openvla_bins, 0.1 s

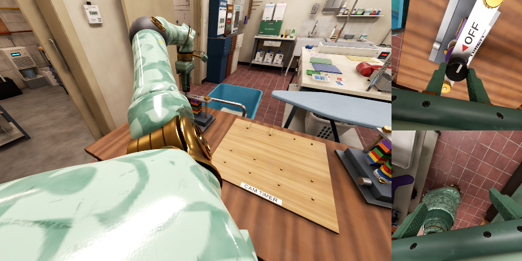R 389 436 -67, 0 78 62, 12 62 -78, 110. L -48 -221 732, -2 78 63, -32 59 -74, 36. Base. Head 83 38. Camera 475, 0 -78 -62

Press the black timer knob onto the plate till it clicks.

128 128 128 128 128 128 255 128 130 129 128 128 128 61 128 128 128 128 128
